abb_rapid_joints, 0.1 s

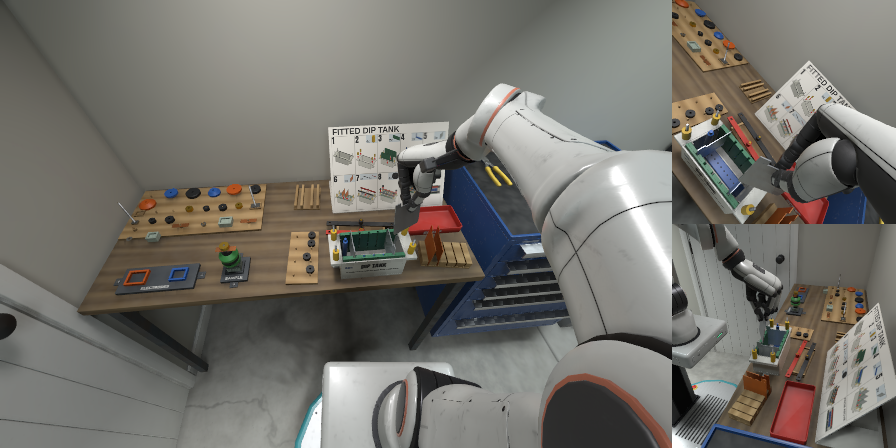R joints 15 -16 120 10 61 -68, 493 -24 255, -6 -2 -100, 91 40 -6, 0, tips 21 58 177, 24 74 179, 9 64 89, -15 61 79, -31 59 72. Torso joints 496. Base. Camera 19 157 710, 66 0 -75, 1 -100 0
MoveAbsJ [15.4,-16.1,120.3,10.4,60.7,-67.7], vmax, fine, tool0;
g_MoveTo 0.0;
Set_thumb [21.1,57.6,176.6];
Set_index [23.6,73.6,178.6];
Set_middle [9.2,63.6,89.2];
Set_ring [-14.6,61.2,79.3];
Set_little [-31.1,59.3,72.0];
Set_torso [495.8];
Set_base [0.0,0.0,0.0];

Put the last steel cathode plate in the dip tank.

MoveAbsJ [16.7,-11.5,118.7,16.9,69.3,-92.2], vmax, fine, tool0;
Set_thumb [26.5,91.1,162.5];
Set_index [29.9,40.6,163.4];
Set_middle [9.2,63.1,89.8];
Set_ring [-14.6,61.0,79.3];
Set_little [-30.4,59.2,72.0];
Set_base [-0.1,-0.1,0.0];
